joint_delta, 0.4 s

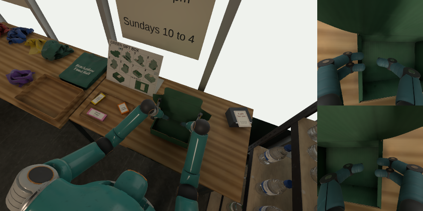R joints 46 -1 3 88 7 -101 100, 573 -112 79, 37 18 -91, 10 -98 -15, 24, tips 0 -22 129, 12 21 131, -12 17 124. L joints 48 8 -14 89 17 -99 120, 566 76 80, 39 -14 -91, -3 -99 14, 24, tips 0 22 130, 12 -21 131, -12 -17 124. Torso joints 485. Base. Camera 128 -106 904, 51 23 -83, 44 -90 2

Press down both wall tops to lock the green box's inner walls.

R498498501499503508501504i500500500m500507511 L496498499502500508503504t500501500i500499500m500493511 T496 B500500500
